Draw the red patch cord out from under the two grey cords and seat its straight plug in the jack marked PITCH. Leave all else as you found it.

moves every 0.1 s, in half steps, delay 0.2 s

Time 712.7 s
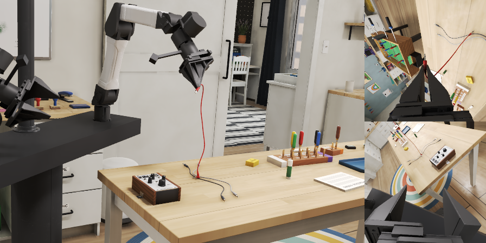C511 R417560554581552526492554416075 L518541593550574455460566564006

hold
hold
hold
hold
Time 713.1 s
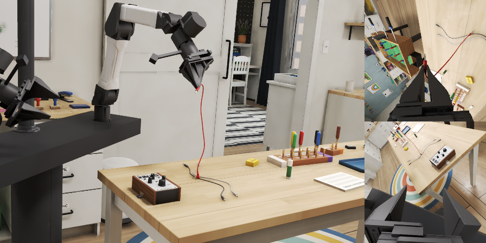C511 R417560554581552526492554416075 L518541593550574455460566564006

hold
hold
hold
hold
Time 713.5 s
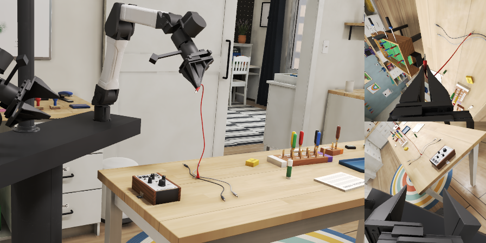C511 R417560554581552526492554416075 L518541593550574455460566564006

hold
hold
hold
hold
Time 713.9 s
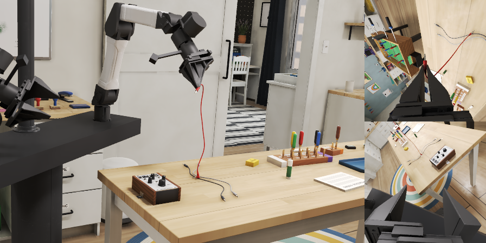C511 R417560554581552526492554416075 L518541593550574455460566564006

hold
L501502496503502492500
L499512489509506489500
L491530478516510482500
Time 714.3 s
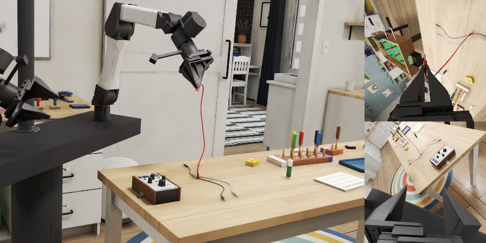C511 R417560554581552526492554416075 L518541593550574455460566564006

L483548467525516474500
L479564459533520467500
L479572456536522462500
L483570457539522459500
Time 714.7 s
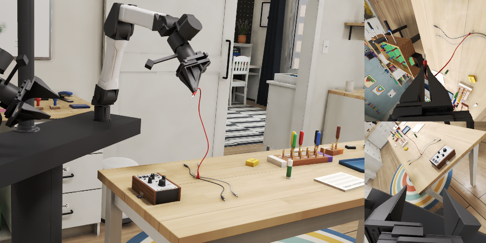C511 R417560554581552526492554416075 L515545589552574458467563571006

L487568455538524456500
L488568453540522455500
L487566452540522455500
L487568452540522455500
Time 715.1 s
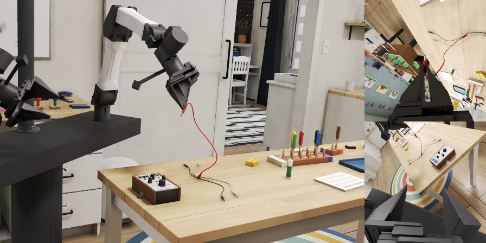C511 R417560554581552526492554416075 L508555580558574464486552584006

L487566452540522455500
L487566452540522455500
L485564451540522455500
L481562450540522455500
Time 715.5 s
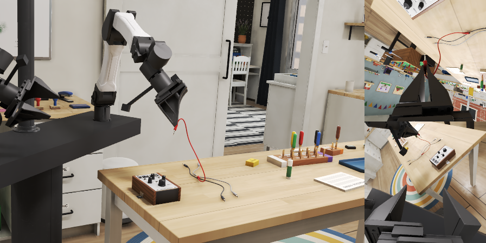C511 R417560554581552526492554416075 L503566571566569471504535593006

L477558447538520454500
L476554446533518457500
L476550449529516462500
L479546456520512470500
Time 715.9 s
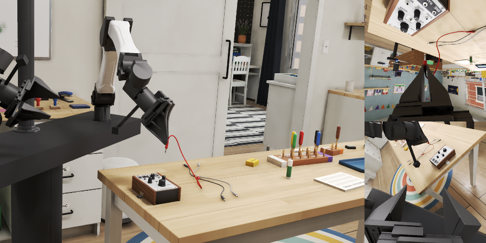C511 R417560554581552526492554416075 L496577562575562475520514597006

L484538462513506480500
L491530473
L496520479503500492500
hold
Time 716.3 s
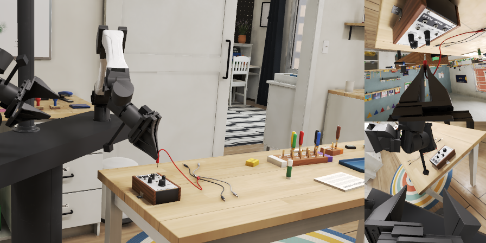C511 R417560554581552526492554416075 L491585555580556477528501596006

hold
hold
L506500499
hold
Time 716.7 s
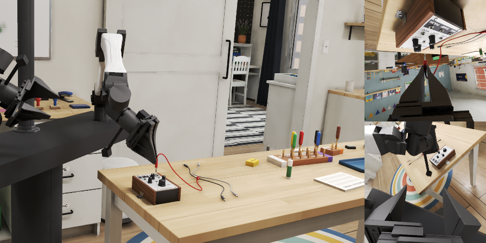C511 R417560554581552526492554416075 L490586553580555477528500596006

hold
hold
hold
hold
